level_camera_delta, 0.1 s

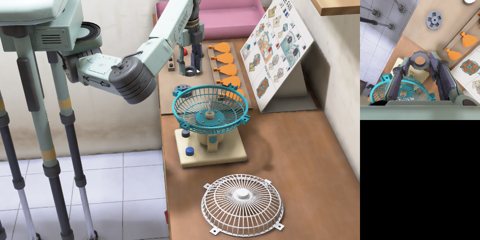R 3 897 1507, -1 100 1, 78 0 63, 46. Base. Camera 1084, -2 59 81, 100 3 0

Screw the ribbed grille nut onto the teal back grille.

R517478447499462500491
